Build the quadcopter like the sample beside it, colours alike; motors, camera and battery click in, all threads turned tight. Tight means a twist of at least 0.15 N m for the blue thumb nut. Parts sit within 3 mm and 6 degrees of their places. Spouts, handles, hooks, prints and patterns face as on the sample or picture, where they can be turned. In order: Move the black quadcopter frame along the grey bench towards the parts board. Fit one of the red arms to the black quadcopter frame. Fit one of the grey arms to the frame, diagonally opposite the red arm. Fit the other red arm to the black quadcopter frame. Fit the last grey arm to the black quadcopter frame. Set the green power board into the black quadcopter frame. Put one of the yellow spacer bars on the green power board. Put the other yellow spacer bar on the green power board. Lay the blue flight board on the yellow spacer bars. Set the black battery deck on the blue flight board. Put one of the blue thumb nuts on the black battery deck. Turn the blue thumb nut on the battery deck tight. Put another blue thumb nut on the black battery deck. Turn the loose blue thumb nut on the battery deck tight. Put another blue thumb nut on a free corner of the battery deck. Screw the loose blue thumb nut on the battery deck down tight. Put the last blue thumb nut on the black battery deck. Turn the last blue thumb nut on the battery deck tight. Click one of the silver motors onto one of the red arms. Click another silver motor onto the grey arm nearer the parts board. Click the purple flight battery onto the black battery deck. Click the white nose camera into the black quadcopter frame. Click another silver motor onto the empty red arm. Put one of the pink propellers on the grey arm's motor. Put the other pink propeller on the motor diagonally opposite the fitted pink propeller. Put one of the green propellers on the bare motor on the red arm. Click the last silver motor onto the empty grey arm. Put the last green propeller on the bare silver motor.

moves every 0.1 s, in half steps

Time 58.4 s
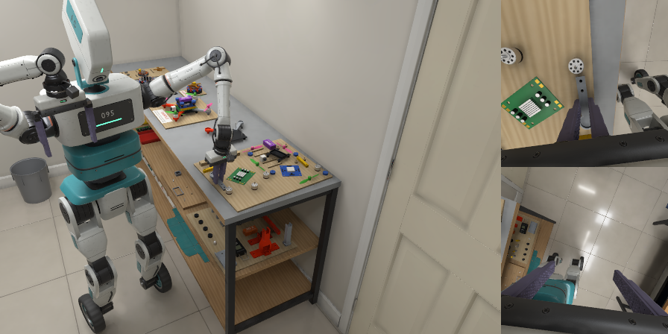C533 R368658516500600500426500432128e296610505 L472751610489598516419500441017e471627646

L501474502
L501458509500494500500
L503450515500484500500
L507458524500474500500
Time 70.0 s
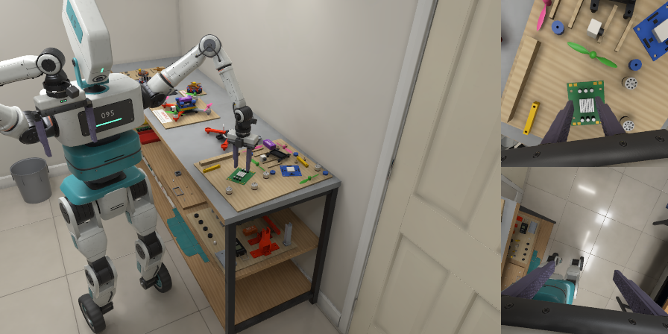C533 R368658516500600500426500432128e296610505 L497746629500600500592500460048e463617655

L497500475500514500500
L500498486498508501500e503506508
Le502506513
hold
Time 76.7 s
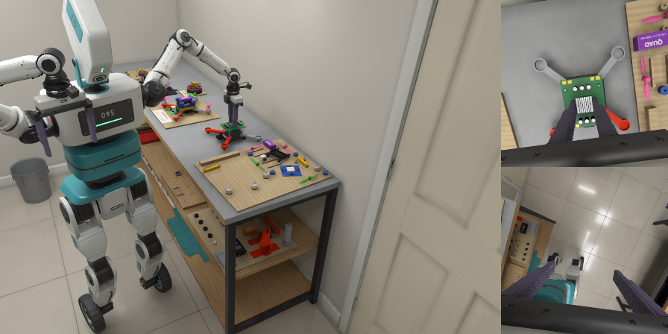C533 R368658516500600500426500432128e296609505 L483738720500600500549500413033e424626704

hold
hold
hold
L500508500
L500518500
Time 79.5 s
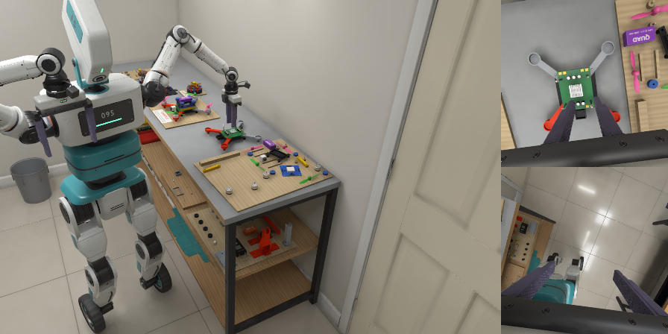C533 R368658516500600500426500432128e296610505 L481733711501600501550500414042e422621701

L477502404498496501500e499468477
L475514401498496501500e506474477
L475514401498496501500
L473514402498496501500
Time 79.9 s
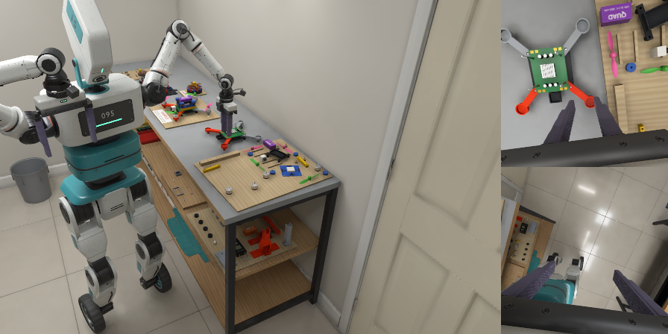C533 R368658516500600500426500432128e296610505 L476736689500600501553500415042e424614695

L475516401498496501500
L476518402499496498500
L476518402499496498500
L477516399498496501500
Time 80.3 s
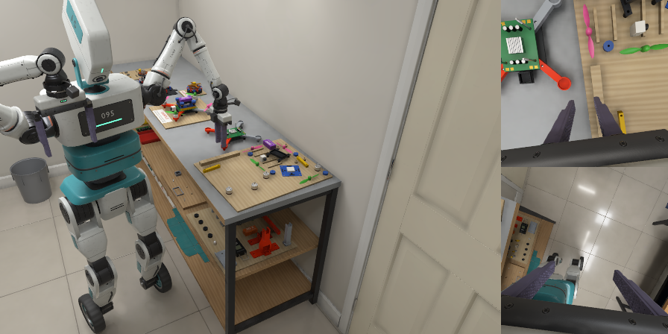C533 R368658516500600500426500432128e296610505 L471739670501600501555500416042e432609685

L477518399498496501500e552492449
L475518403498494501500e548504464
L475516408e543518488
L479514420497496499500e535530508
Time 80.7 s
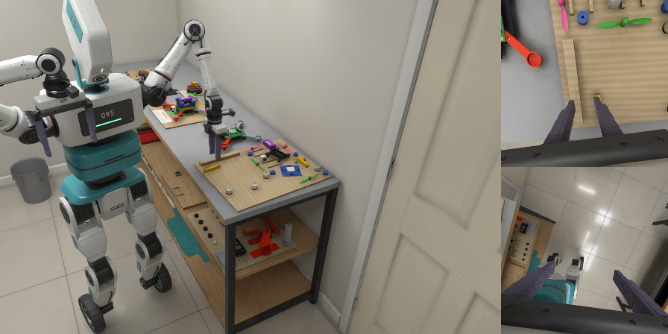C533 R368658516500600500426500432128e296610505 L465743647499600501557501418042e444609676

L485512435e530532508
L490508454499496498500e526522499
L492506467e519512492
L495504479e513506494
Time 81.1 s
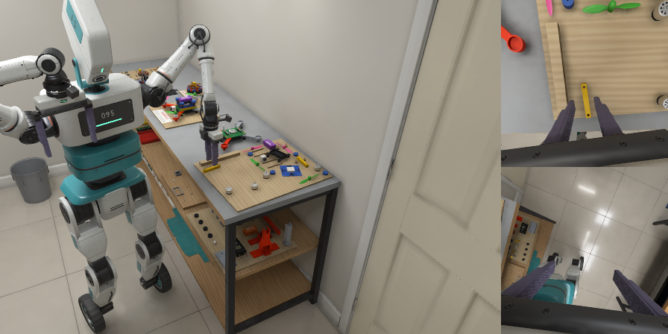C533 R368658516500600500426500432128e296610505 L463745637500600500559500419042e449614676

L498502489e506504498
Le503502501
hold
hold
hold
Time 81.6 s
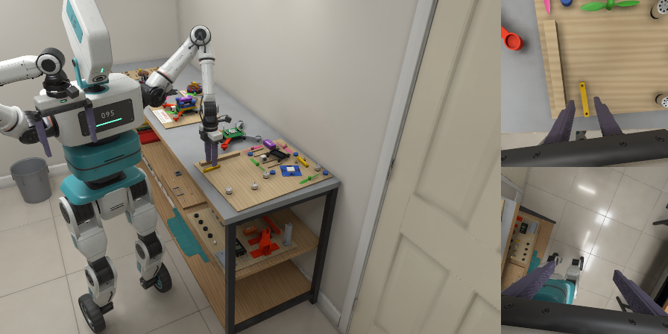C533 R368658516500600500426500432128e296610505 L463745637500600500559500419042e450614676

L502510499500500500485
L501520502
L501524502
L500524500
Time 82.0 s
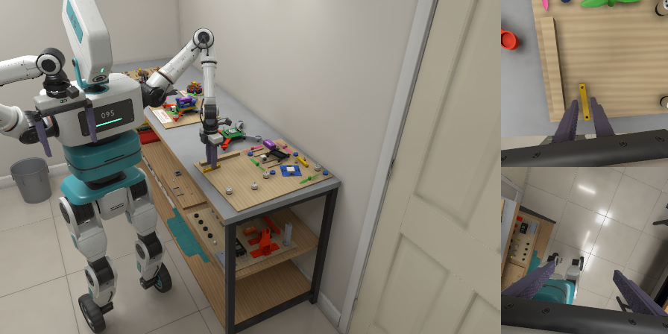C533 R368658516500600500426500432128e296610505 L463749637500600500559500419027e453617676

L499520498
L500512500
hold
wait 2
L500500500500500500473
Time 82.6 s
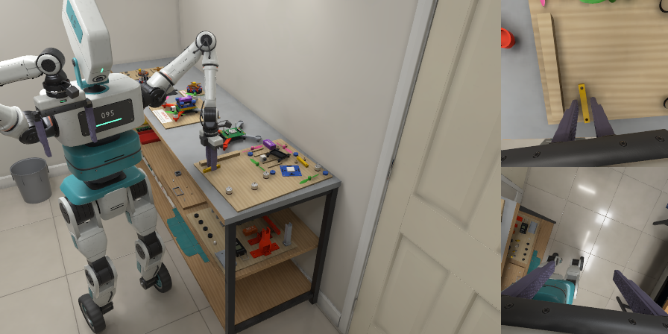C533 R368658516500600500426500432128e296610505 L463751637500600500559500419027e456620676

hold
hold
hold
hold
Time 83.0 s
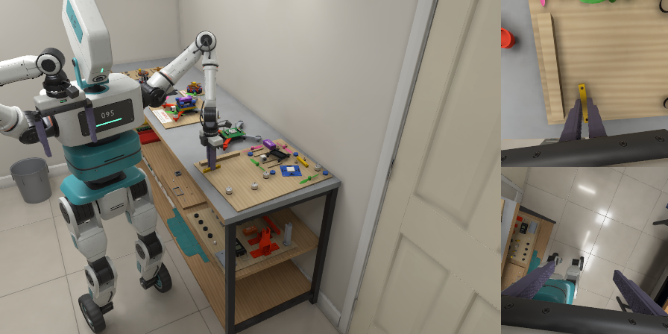C533 R368658516500600500426500432128e296610505 L463751637500600500559500419012e456620676

hold
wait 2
L500490500
L501476502
L501454504
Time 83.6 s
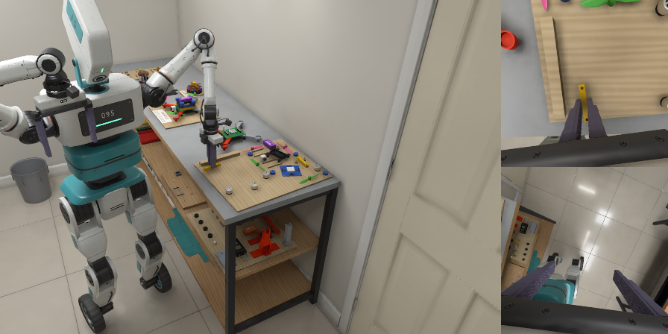C533 R368658516500600500426500432128e296610505 L463748637500600500559500419012e454618676

L501440512
L508444543500502500500e424466538
L512458574e414486562
L514474595499504503500
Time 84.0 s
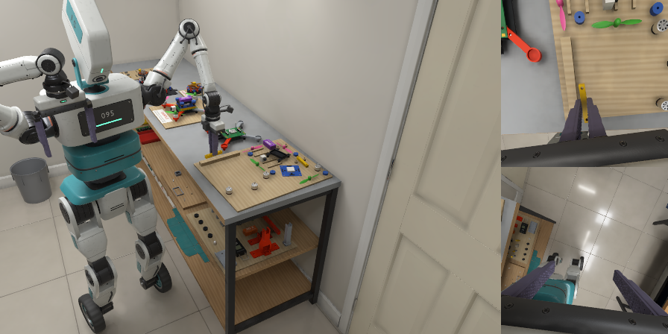C533 R368658516500600500426500432128e296610505 L465737648500600499558499419012e438610684

L516484603
L517490605503504501500
L517490605503506501500
L517490605502506499500
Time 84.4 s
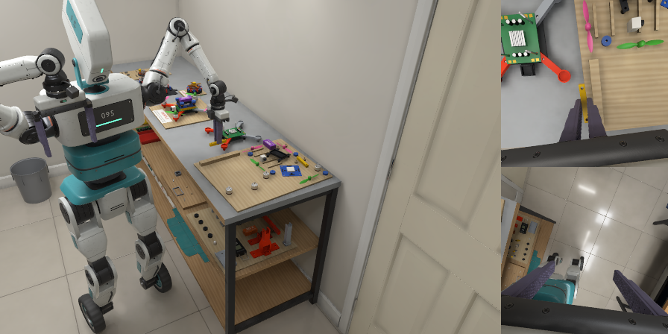C533 R368658516500600500426500432128e296610505 L468734671499600499555499417012e424611693

L517490605502504499500
L516490603503504501500
L516490603503506501500
L517492605
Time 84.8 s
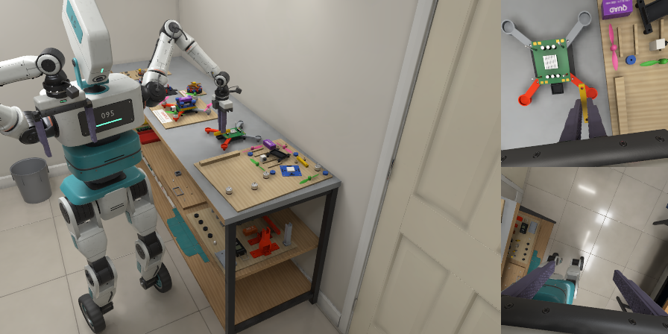C533 R368658516500600500426500432128e296610505 L471732691500600499553500415012e415615699

L517492605502504499500
L516494601502504499500
L515496596503504501500
L513496586503504501500
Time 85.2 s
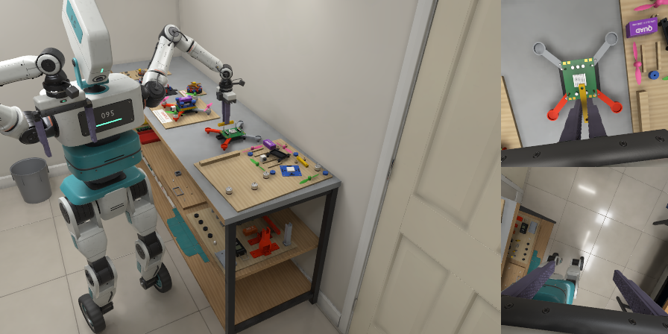C533 R368658516500600500426500432128e296610505 L475731715500600500551500414012e413622704

L513496571
L509498552500502500500
L507498534
L502500520
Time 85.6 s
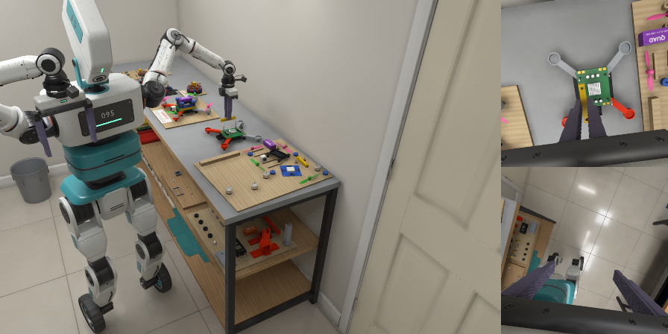C533 R368658516500600500426500432128e296610505 L477730725500600499549499413012e414626706

L501500512502500499500
L501500504
hold
hold
L508502504
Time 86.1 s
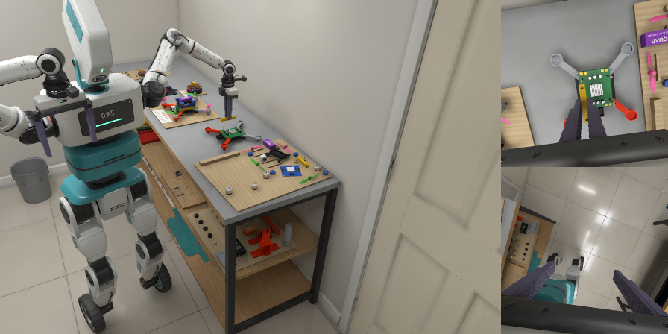C533 R368658516500600500426500432128e296610505 L477731727500600500549500413012e414627707

L513506505
L511512505
L508514504
L504514502502500499500
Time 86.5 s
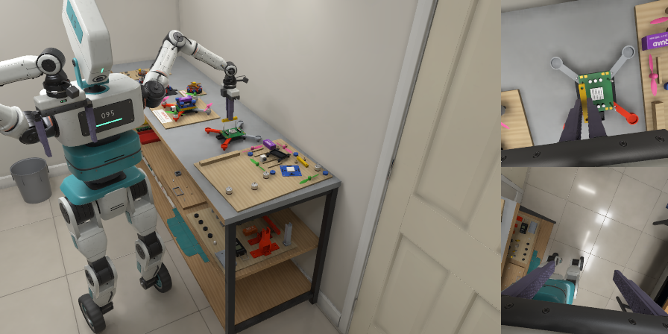C533 R368658516500600500426500432128e296610505 L479733728500600500549500413012e417629707

L501512502
L500512500
L500512500
L500512500
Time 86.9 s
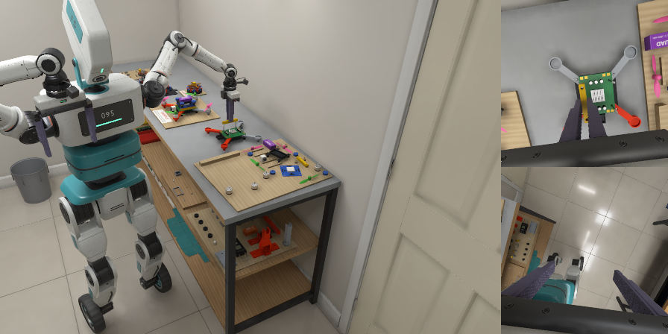C533 R368658516500600500426500432128e296610505 L479735728500600500549500413012e417630707

L500508500
L500504500
hold
hold
hold
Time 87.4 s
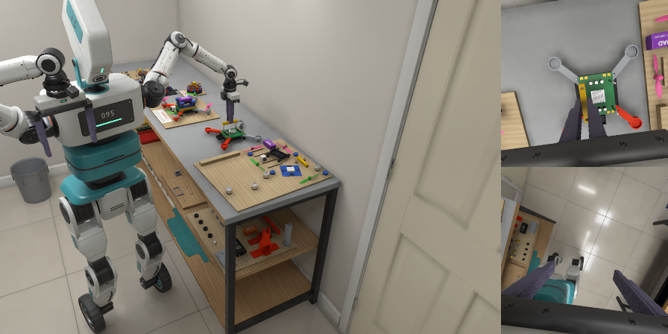C533 R368658516500600500426500432128e296610505 L479737728500600500549500413012e418630708

L500506500
L500516500
L500528500
L500534500
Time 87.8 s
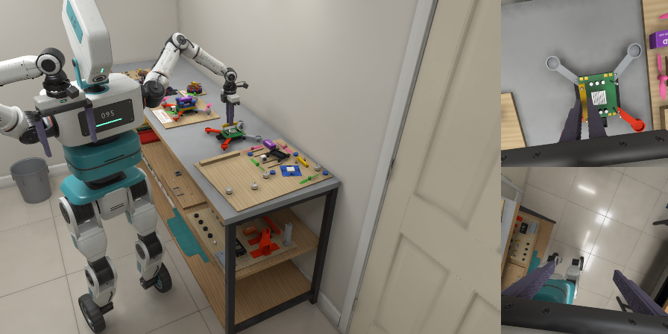C533 R368658516500600500426500432128e296610505 L479740728500600500549500413012e419631708

L500530500
L500522500
L500514500
L500508500
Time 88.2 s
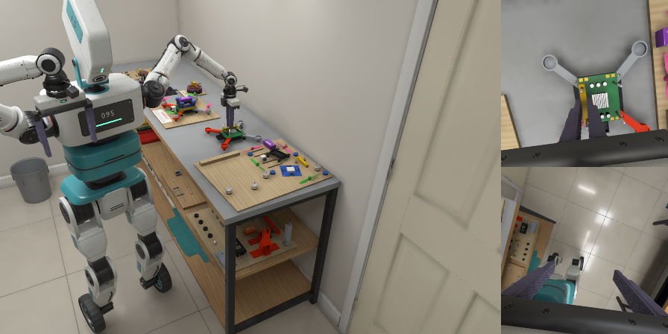C533 R368658516500600500426500432128e296610505 L479745728500600500549500413012e421634709

hold
hold
L500500500
hold
L500500500500500500515
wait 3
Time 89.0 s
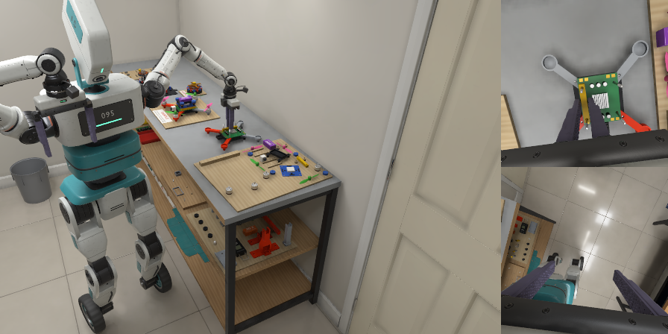C533 R368658516500600500426500432128e296610505 L479746728500600500549500413027e421634709

hold
hold
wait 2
L500490500
L500476500
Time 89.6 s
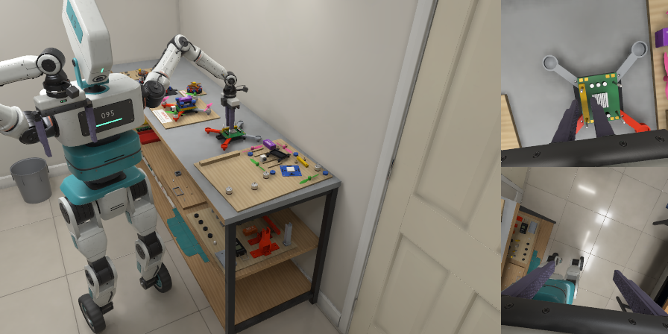C533 R368658516500600500426500432128e296610505 L479745728500600500549500413027e421633709

L500460500
L500448500e481482496
L500452500e482486498
L500466500
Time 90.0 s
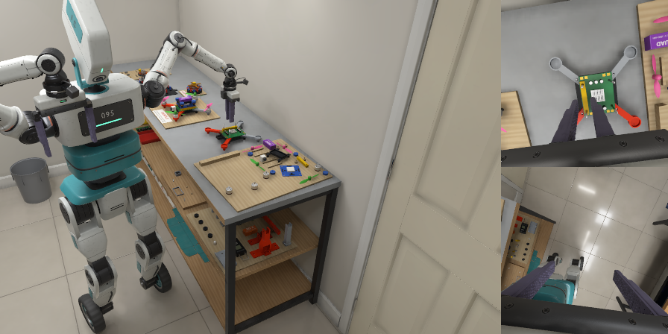C533 R368658516500600500426500432128e296610505 L479734728501600500549500413027e417630708

L500480500
L500488500
hold
hold
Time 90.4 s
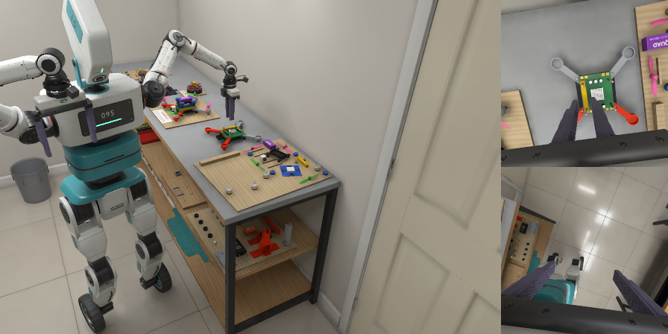C533 R368658516500600500426500432128e296610505 L479732728500600500549500413027e416628707

hold
B503500500
B510500500
B521500500
B533500500
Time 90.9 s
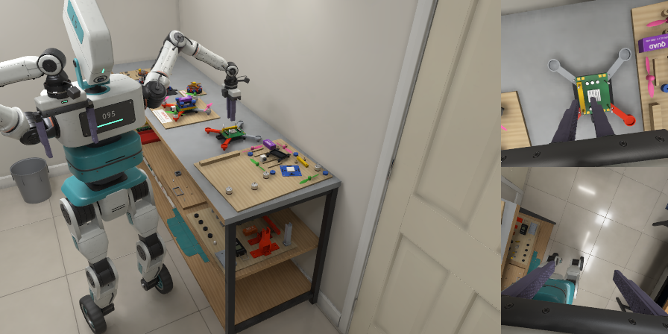C533 R371658514500600500426500432128e299610502 L482732725501600500549500413027e419628704

B543500500
B551500500
B558500500
B562500500
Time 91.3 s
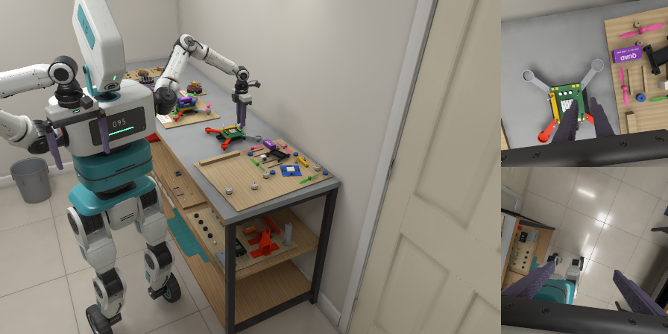C533 R385658498500600500426500432128e314610486 L496732709501600500549500413027e434628688

B565500501
B565500501
B564500500
L500500500 B560500500
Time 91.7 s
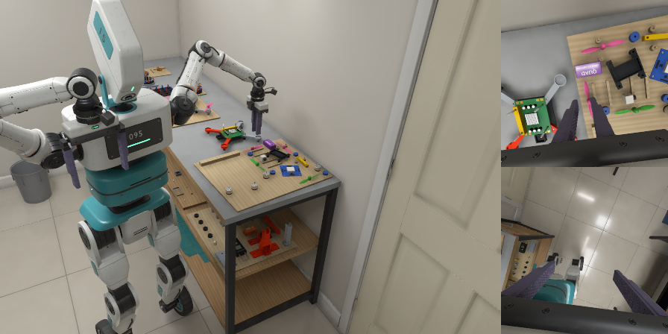C533 R405658476500600500426500432128e333610465 L516732688500600500549500413027e453628667

B555500500
B548500500
B539500500
B529500500
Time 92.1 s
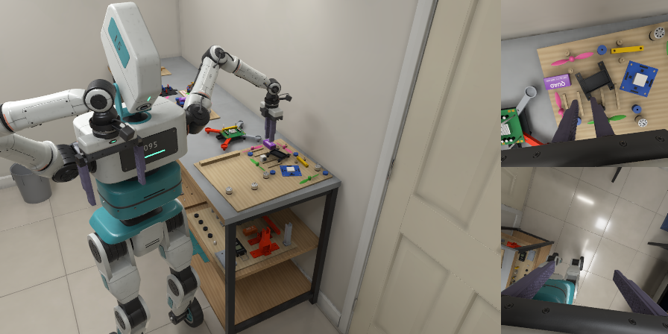C533 R420658460500600500426500432128e348610449 L531732672500600500549500413027e468628651

B518500500
B507500501
B500500509
B499500525
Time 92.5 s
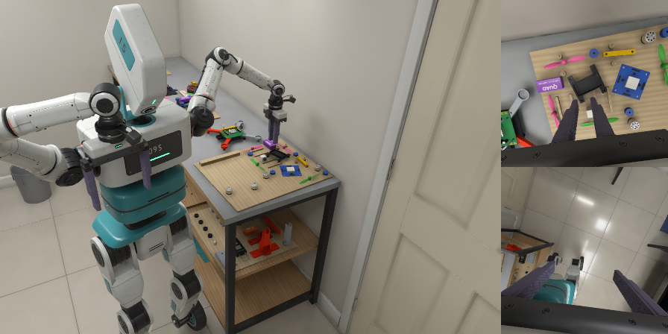C533 R424658457500600500427500432128e352610445 L532732670500600500550500414027e470628649

L498500501 B500500542
R504500499 L500500500 B500500555
L498500501 B500500562
B501500565
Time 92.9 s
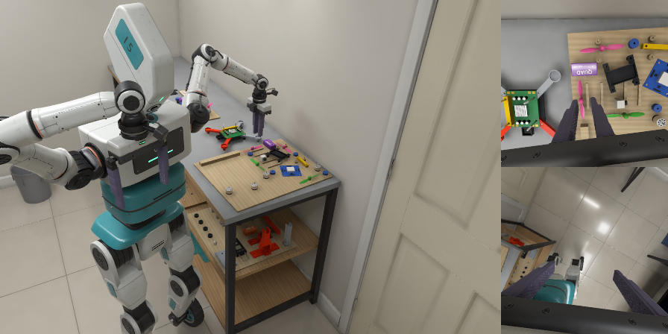C533 R438658461500600500439500421128e369610438 L512732688500600500563500422027e453628658

B501500563
B500500556
B500500543
L500500500 B500500527
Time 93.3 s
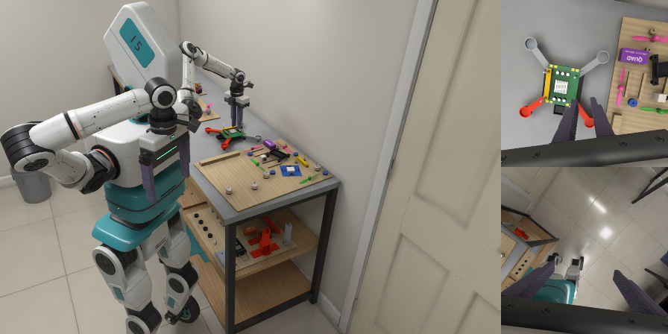C533 R452658468500600500453500412128e388609434 L486732705501600500575500434027e434628664

L502500499 B500500511
R499502498 L503500498
hold
hold
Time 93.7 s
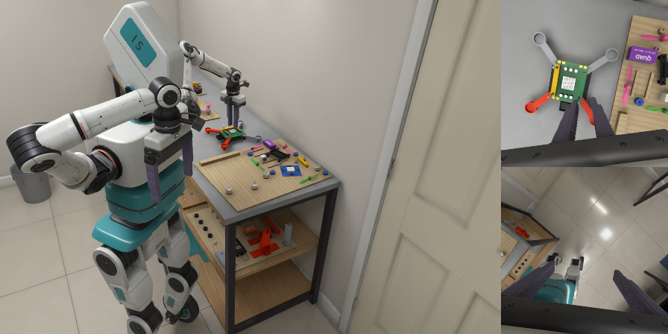C533 R453658469500600500454500411128e390610433 L484732706500600500576500436027e432628665

hold
L508502494500496500500
L521502488500492500500
L538506478500486500500
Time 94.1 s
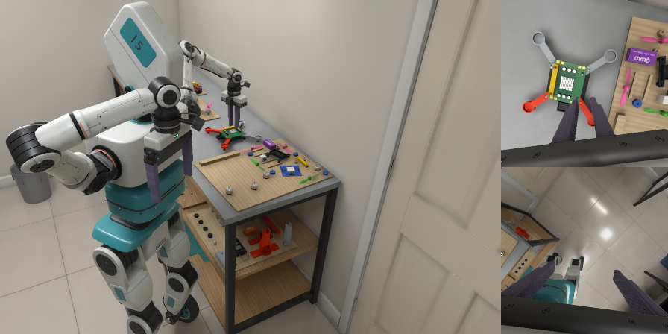C533 R453658469500600500454500411128e390610433 L485732705500600500578500437027e434628665

L556508469500480500500
L573510457500472500500
L585512451500468500500
L588514449500466500500
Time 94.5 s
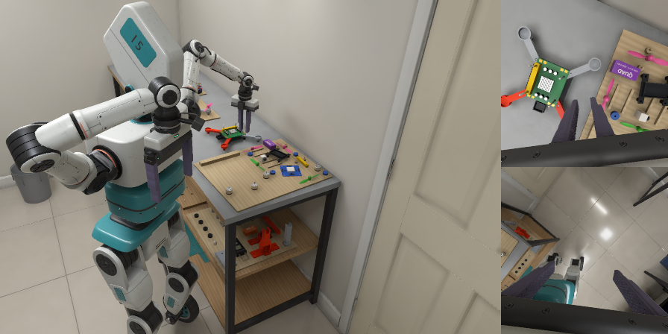C533 R453658469500600500454500411128e390610433 L501734696500600501589500454027e445627665

L590514447499464498500e564514502
L590512447499464498500e562520501
L588512449500466500500e562522498
L588512449500466500500
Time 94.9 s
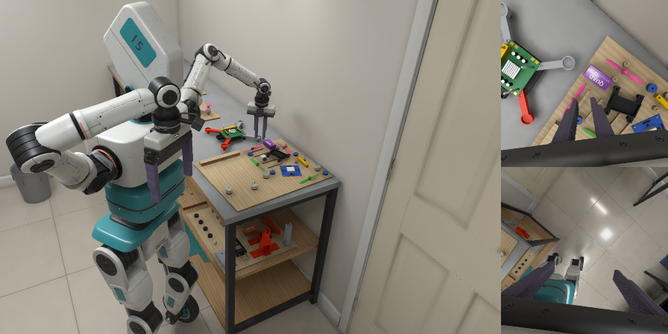C533 R453658469500600500454500411128e390610433 L520737685500600500598500479027e460630665

L591514449499466498500
L591514449501464497500
L590512447502464499500
L590512447500466500500
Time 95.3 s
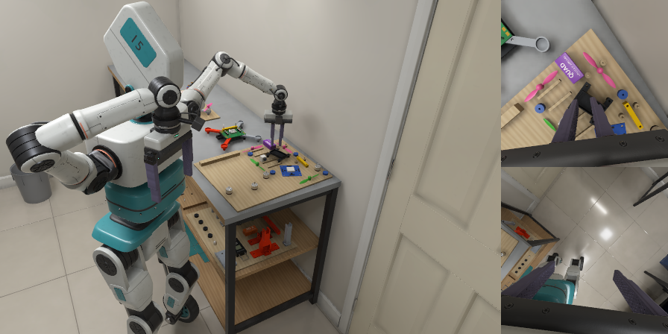C533 R453658469500600500454500411128e390610433 L538740675500600500600500502027e474639664

L592512446499468498500e548600503
L588512451501468497500e539642504
L586510455501466497500e547664480
L576510459501470497500e559638455
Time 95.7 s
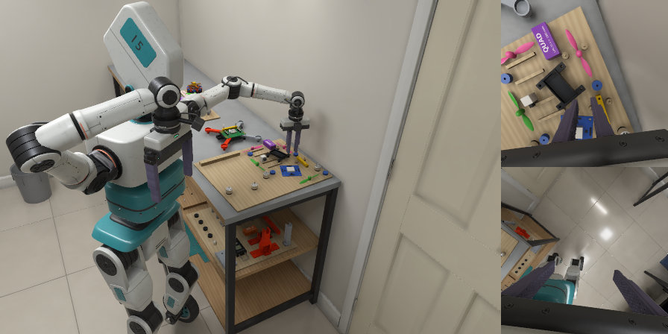C533 R453658469500600500454500411128e390610433 L556743664499600500596501527027e484668662

L568508461501476497500
L550504470502482499500
L535500481502488499500
L522500490502494499500
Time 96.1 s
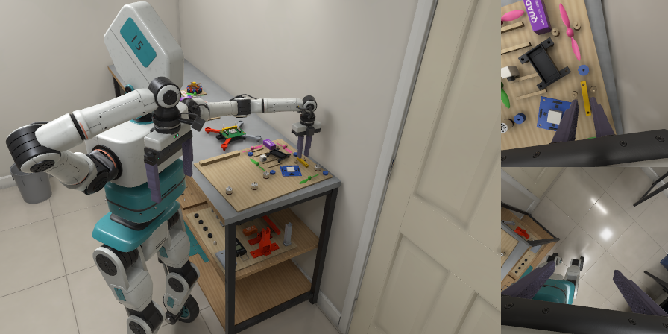C533 R453658469500600500454500411128e390610433 L569744657499600500590501543027e495681651

L513500494502498499500
hold
L502500499
hold
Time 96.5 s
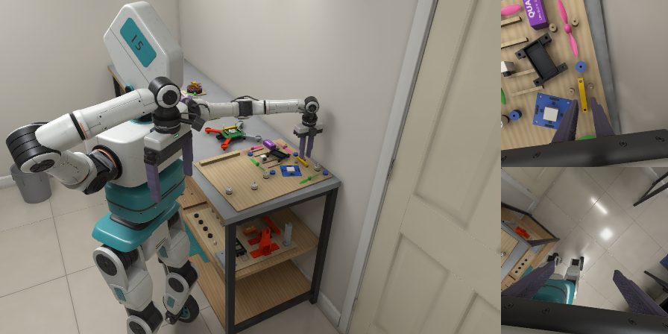C533 R453658469500600500454500411128e390610433 L571744655500600500589500545027e497682650

hold
L500510500
L499520498
L499526498
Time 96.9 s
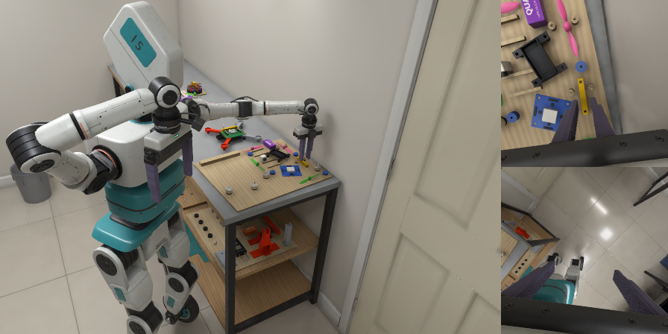C533 R453658469500600500454500411128e390610433 L571747655500600500589500545027e496682650

L499526498
L499520498
L500512500
hold
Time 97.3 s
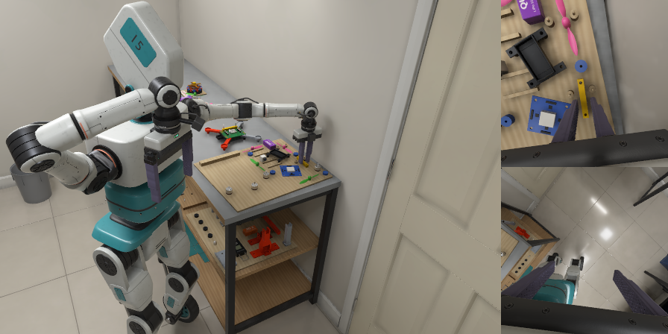C533 R453658469500600500454500411128e390610433 L571751655500600500589500545027e496684650

L500502500
hold
hold
L500500500499500498473
hold
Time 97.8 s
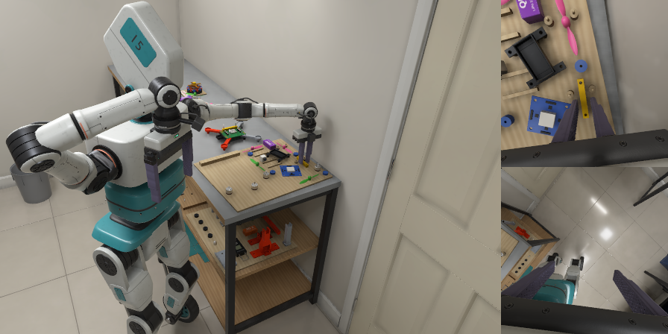C533 R453658469500600500454500411128e390610433 L571751655500600500589500545027e496684650

hold
hold
hold
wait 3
L500488500
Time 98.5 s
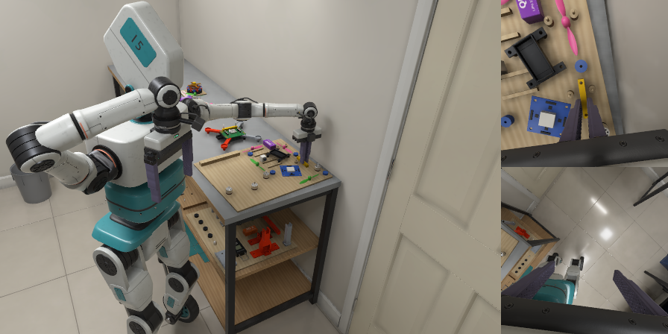C533 R453658469500600500454500411128e390610433 L571751655501600500589499545012e495684650

L498474501
L495450503500502500500
L486436507500506500500
L461446524501518502500
